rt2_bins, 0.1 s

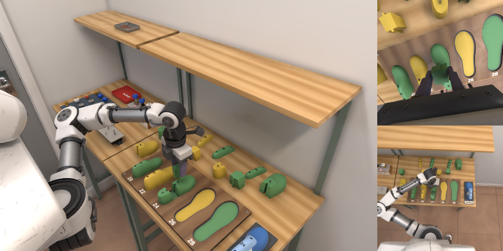R 606 25 104, 1 1 -100, -8 -100 -1, 37. Base. Camera 228 -512 765, 51 63 -59, 75 -66 -6

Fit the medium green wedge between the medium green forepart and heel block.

0 118 127 125 128 128 128 182 128 128 128
